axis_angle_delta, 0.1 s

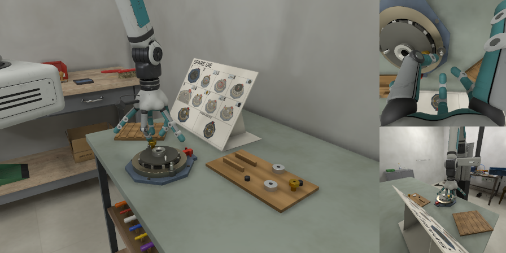R 517 18 73, 0 0 -100, 97 25 -1, 38, tips 0 -28 147, 113 -37 129, 16 22 147, -16 22 147, -111 -36 131. Base. Camera -108 -552 433, 77 52 -37, 56 -83 -3

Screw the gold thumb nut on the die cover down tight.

position: 0.9 -2.1 -0.1; rotation: 0.27 -0.48 0.84 0.3; gripper: 3.7; thumb: 0.0 0.2 -0.1; index: 0.0 0.1 0.0; middle: 0.0 0.0 0.0; ring: 0.0 0.0 0.0; little: -0.2 -0.1 -0.1
base: 0.0 0.0 0.0
